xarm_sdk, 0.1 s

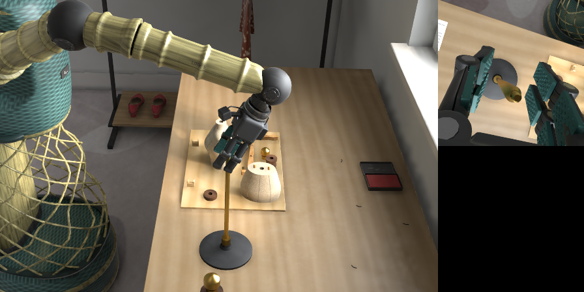R 829 -451 328, -45 -7 -89, -17 98 1, 50. Base. Camera 1040 -1628 1220, -15 80 -58, 98 20 1
arm.set_servo_cartesian([829.3, -450.9, 327.6, 179.2, -27.1, -169.6])
arm.set_gripper_position(377)
base.move(0.0, 0.0, 0.0)

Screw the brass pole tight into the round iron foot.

arm.set_servo_cartesian([830.6, -452.5, 328.9, 179.7, -21.8, -151.8])
